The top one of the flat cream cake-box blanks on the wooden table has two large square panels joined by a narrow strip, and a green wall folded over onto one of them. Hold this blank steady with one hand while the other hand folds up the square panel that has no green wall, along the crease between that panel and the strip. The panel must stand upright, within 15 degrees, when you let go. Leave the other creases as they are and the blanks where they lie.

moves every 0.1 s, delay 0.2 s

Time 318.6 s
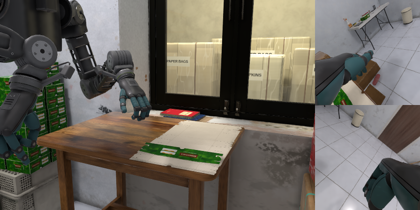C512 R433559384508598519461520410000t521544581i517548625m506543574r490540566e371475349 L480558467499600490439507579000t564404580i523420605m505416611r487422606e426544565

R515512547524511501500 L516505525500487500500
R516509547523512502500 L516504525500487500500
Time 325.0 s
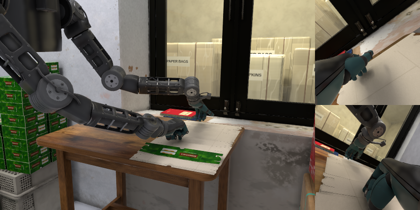C512 R523595525537581545568443546000t521544580i517548624m506543574r490540566e425533442 L553593578500600500458500409000t564404580i523420605m505416611r487422606e452534560

L501504504
R499506499 L501503503
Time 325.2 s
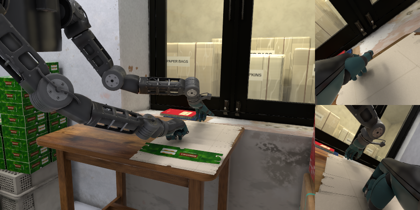C512 R524595525537581546568442546000t521544580i517547624m506543574r490540566e425532442 L553594579500600500458500409000t564404580i523420605m505416611r487422606e452534560

R499506499i500502501 L501503504
L501503504
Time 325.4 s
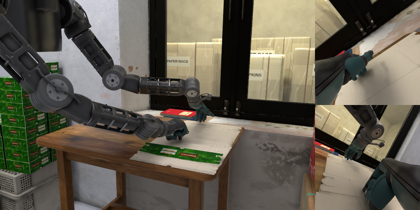C512 R524595525537581546568442546000t521544580i517547624m506543574r490540566e425533442 L554595579500600500458500409000t564404580i523420605m505416611r487422606e452534560

Ri499503501 L501504504
L501503503
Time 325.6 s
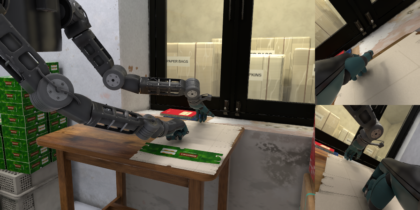C512 R524595525537581546567442546000t521544580i518547624m506543574r490540566e425532443 L554595580500600500458500409000t564404580i523420605m505416611r487422606e453533560

Ri499501500 L501502503
L501502503
